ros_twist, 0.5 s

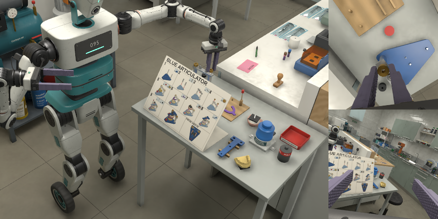R 341 -254 1247, 59 80 -7, 79 -57 23, 128. L 384 580 967, 0 0 -100, -39 -92 0, 25. Base. Camera 1530 -913 2218, -54 54 -64, 68 73 5

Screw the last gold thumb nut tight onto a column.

right_twist: {linear: {x: 0.000, y: 0.000, z: 0.000}, angular: {x: 0.00, y: 0.00, z: 0.00}}
right_gripper: {position: 0.128}
left_twist: {linear: {x: 0.000, y: 0.000, z: -0.020}, angular: {x: 0.00, y: 0.00, z: 0.00}}
left_gripper: {position: 0.000}
cmd_vel: {linear: {x: 0.000, y: 0.000}, angular: {z: 0.000}}
